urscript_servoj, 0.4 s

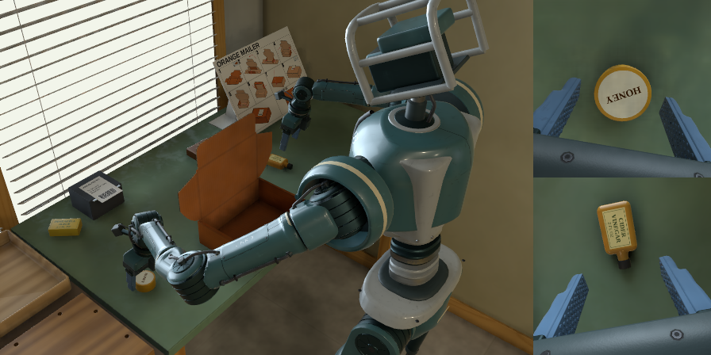R joints 56 44 -60 71 63 -74 14, 582 -334 112, 23 3 -97, 15 -99 1, 72. L joints 52 45 -69 72 61 -64 27, 552 329 37, 22 0 -98, 0 -100 0, 80. Torso joints 486. Base. Camera -379 972 1165, 50 -62 -60, -78 -63 0
servoj([0.9775, 0.7699, -1.0462, 1.2451, 1.0915, -1.2956, 0.2379]) # right
rq_move(87) # right
servoj([0.9045, 0.7817, -1.1999, 1.2544, 1.0659, -1.1172, 0.4708]) # left
rq_move(70) # left
set_torso([0.486])
set_base([0.000, 0.000, 0.0000])

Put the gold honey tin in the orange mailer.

servoj([0.9776, 0.7691, -1.0462, 1.2436, 1.0919, -1.2953, 0.2369]) # right
servoj([0.8888, 0.7455, -1.2032, 1.1897, 1.0545, -1.0780, 0.4494]) # left
